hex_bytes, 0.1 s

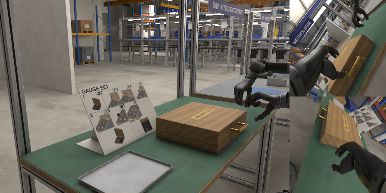R 563 359 1363, -1 100 0, -88 -1 -48, 34, tips 15 22 124, 23 71 125, 6 72 125, -10 40 66, -21 39 60. L 467 310 1024, -49 78 39, 22 54 -81, 62, tips 15 -9 124, 23 -88 125, 6 -84 125, -10 -40 64, -21 -39 59. Base. Camera 473, 0 23 97, 100 0 0

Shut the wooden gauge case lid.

800800800800800800A4E8008008008008008008008008008008008008008008007DC7C2795800800800613800800800800800800800800800800800800800800800800800800
